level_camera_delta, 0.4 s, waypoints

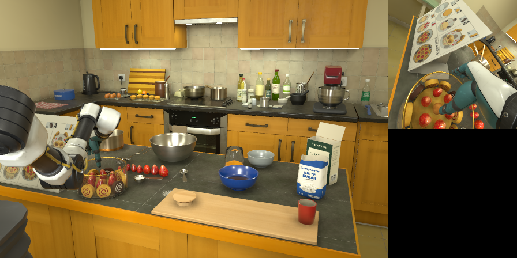R -396 436 1224, -11 99 12, -64 -16 75, 93, tips 15 -7 124, 21 100 126, 4 102 126, -12 102 122, -28 101 104. Base. Camera 557, 0 25 97, 100 1 0

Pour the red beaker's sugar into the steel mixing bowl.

R556498476483551508485t500508500i500493499m500492500r500492499l500494503 B500500500
